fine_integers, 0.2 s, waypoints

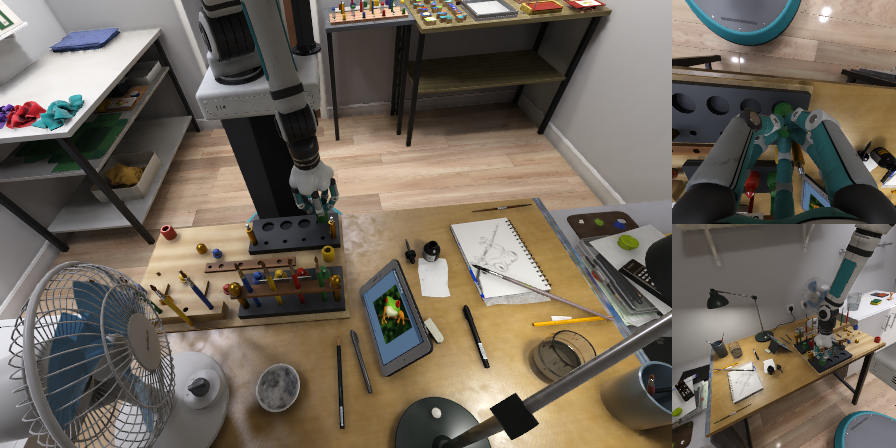R 401 192 87, -2 7 -100, 74 67 4, 11, tips 0 -13 145, 13 -4 146, 9 11 146, -8 11 146, -12 -4 146. Base. Camera 964 244 668, -65 -2 -76, 6 100 -7
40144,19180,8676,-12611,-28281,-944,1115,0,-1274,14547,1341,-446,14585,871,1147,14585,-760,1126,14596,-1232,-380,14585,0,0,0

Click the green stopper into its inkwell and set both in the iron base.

40156,19156,8639,-12621,-28304,-883,7,0,680,13258,-1384,425,12569,-816,-1091,12576,914,-1192,12522,1453,490,12605,-6,14,-1
